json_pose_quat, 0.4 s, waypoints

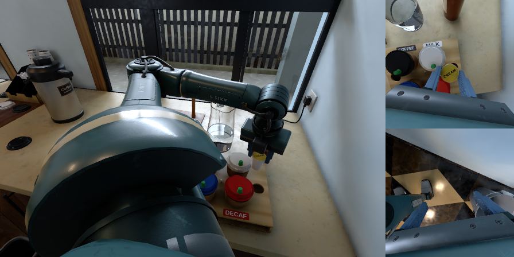R 91 -360 488, 0 -1 -100, 2 -100 1, 110. L 376 376 1034, 21 16 -96, 59 -81 0, 40. Base. Head 70 36. Camera 59 82 1418, 28 76 -59, 94 -34 0
{"right": {"position": [0.091, -0.360, 0.488], "rotation": [0.007, 1.000, 0.010, 0.000], "gripper": 0.110}, "left": {"position": [0.376, 0.376, 1.034], "rotation": [0.042, -0.942, -0.309, -0.127], "gripper": 0.040}, "base": [0.000, 0.000, 0.000], "head": [1.221, 0.637]}

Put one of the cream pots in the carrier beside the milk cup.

{"left": {"position": [0.386, 0.354, 0.985], "rotation": [0.041, -0.936, -0.326, -0.123], "gripper": 0.038}}
